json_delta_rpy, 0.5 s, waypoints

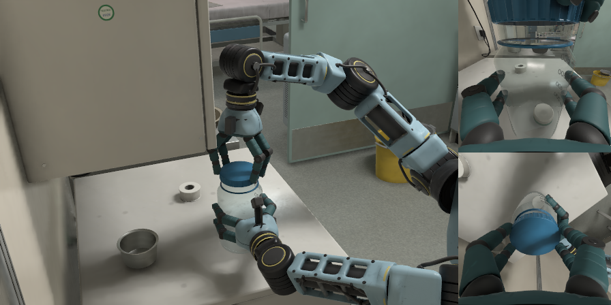R 516 -307 186, 9 9 -99, -70 72 0, 65, tips 20 -39 131, 19 42 131, -19 42 131, -19 -40 131. L 517 -303 86, 0 -100 -7, -100 0 0, 89, tips 19 53 132, 19 -53 132, -19 -53 132, -19 52 132. Camera 780 525 675, -25 -85 -46, -95 30 -4

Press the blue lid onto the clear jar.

{"right": {"position": {"x": 0.9, "y": 0.9, "z": -6.4}, "grip": 0.45, "thumb": {"thumb_x": -1.0, "thumb_y": 33.1, "thumb_z": -8.6}, "index": {"index_x": 3.0, "index_y": -51.0, "index_z": -19.0}, "middle": {"middle_x": 3.0, "middle_y": -52.0, "middle_z": -19.0}, "ring": {"ring_x": 3.0, "ring_y": 50.0, "ring_z": -19.0}}, "left": {"position": {"x": 0.0, "y": 0.5, "z": 0.6}, "grip": 0.67, "thumb": {"thumb_x": 0.0, "thumb_y": -17.8, "thumb_z": 1.4}, "index": {"index_x": 0.0, "index_y": 25.1, "index_z": 0.8}, "middle": {"middle_x": 0.0, "middle_y": 24.3, "middle_z": 1.0}, "ring": {"ring_x": 0.0, "ring_y": -25.2, "ring_z": 0.4}}}
